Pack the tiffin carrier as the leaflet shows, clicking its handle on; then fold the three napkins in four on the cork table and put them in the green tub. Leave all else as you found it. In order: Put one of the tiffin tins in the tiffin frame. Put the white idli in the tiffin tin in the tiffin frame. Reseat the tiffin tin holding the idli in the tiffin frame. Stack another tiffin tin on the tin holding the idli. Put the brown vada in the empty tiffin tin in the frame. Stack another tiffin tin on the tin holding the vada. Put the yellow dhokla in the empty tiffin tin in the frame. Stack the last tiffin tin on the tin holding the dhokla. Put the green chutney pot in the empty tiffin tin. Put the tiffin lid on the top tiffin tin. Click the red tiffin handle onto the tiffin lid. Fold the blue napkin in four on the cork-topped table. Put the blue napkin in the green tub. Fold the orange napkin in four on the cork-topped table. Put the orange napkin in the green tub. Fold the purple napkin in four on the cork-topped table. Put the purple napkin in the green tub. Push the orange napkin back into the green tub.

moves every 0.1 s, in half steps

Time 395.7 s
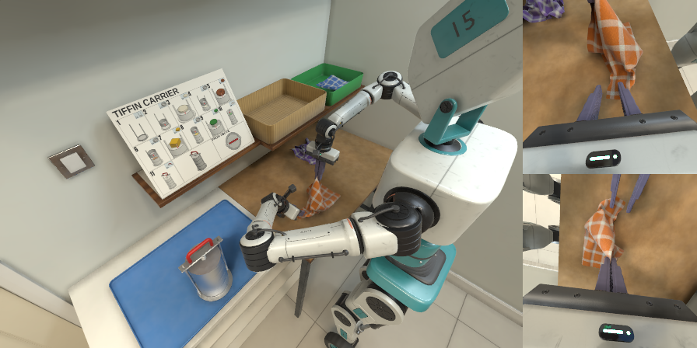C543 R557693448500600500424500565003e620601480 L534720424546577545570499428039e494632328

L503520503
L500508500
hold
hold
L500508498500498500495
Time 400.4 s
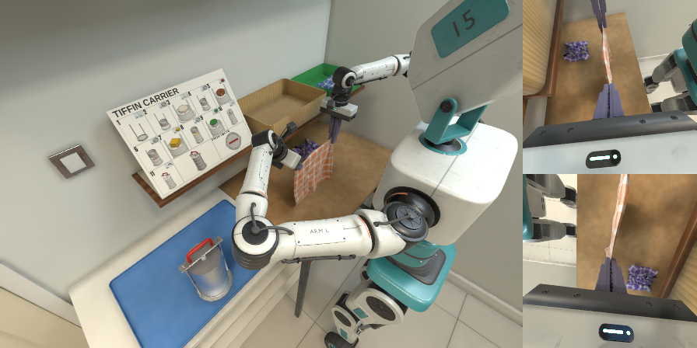C543 R569650459500600500430500571003e641583482 L530648421546576546570500429002e492603315

L500492500
R500498500
R500500502
hold
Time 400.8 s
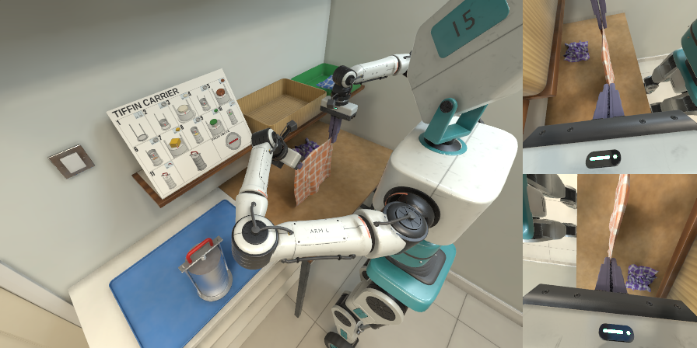C543 R569650459500600500430500571003e641583482 L530648421546576546570500429002e492603315

hold
hold
hold
hold
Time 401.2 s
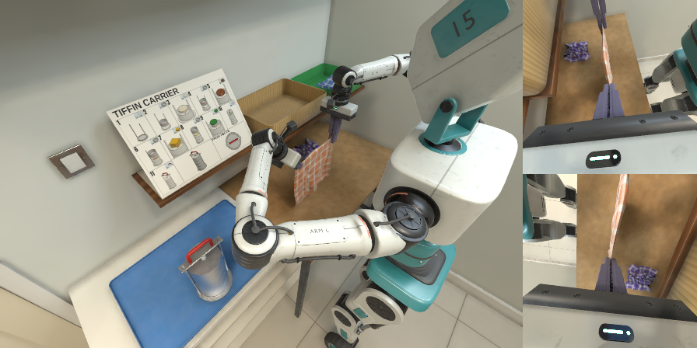C543 R569650459500600500430500571003e641583482 L530648421546576546570500429002e492603315

hold
hold
hold
hold
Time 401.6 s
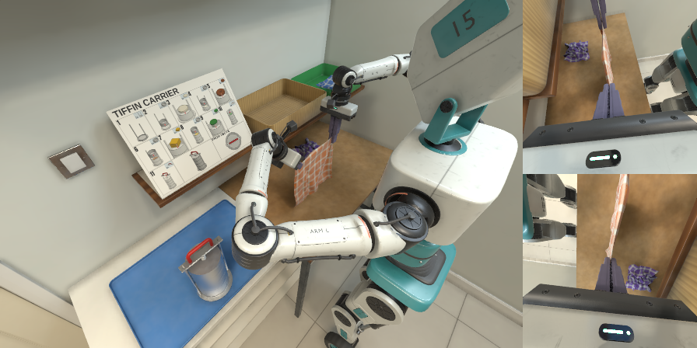C543 R569650459500600500430500571003e641583482 L530648421546576546570500429002e492603315

hold
hold
hold
hold
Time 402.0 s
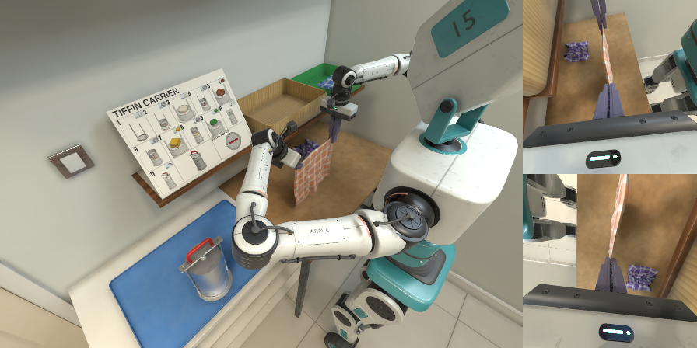C543 R569650459500600500430500571003e641583482 L530648421546576546570500429002e492603315

hold
hold
hold
hold
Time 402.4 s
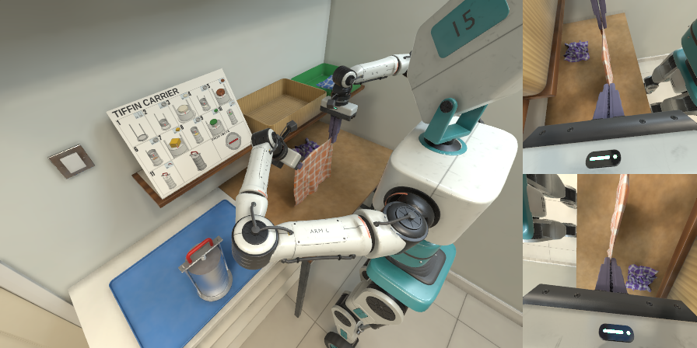C543 R569650459500600500430500571003e641583482 L530648421546576546570500429002e492603315

hold
hold
hold
hold
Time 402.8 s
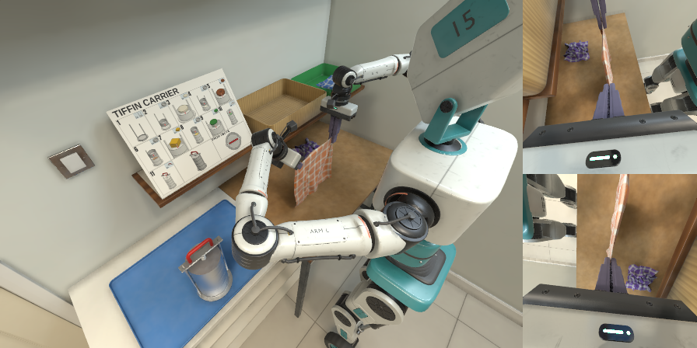C543 R569650459500600500430500571003e641583482 L530648421546576546570500429002e492603315

R499500502503500503500 L494500501502500501500
R494498508508500506500e508490498 L491498504506500507500
R491498513511500512500e514488497 L488498509511500512500
R490498517516500515500 L484498512514500515500
